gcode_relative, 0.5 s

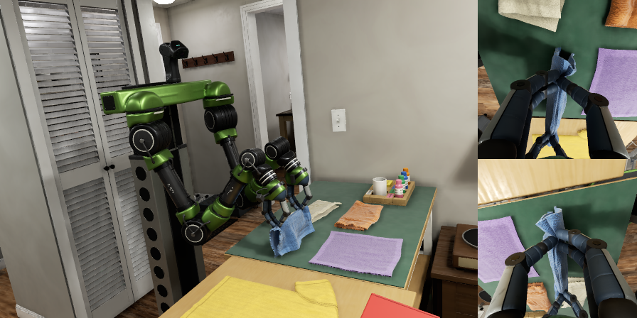R 499 -109 935, 0 0 -100, -100 8 0, 0, tips 0 -9 145, 12 7 146, -12 7 147. L 509 62 934, 0 0 -100, 100 -3 0, 0, tips 0 9 145, 12 -5 147, -12 -5 147. Base. Camera 1072 -1150 1437, -54 81 -22, 84 53 -12

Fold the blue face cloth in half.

T1 G91 G1 X-32.7 Y1.0 Z-27.5
T2 G91 G1 X-32.0 Y1.8 Z-28.1
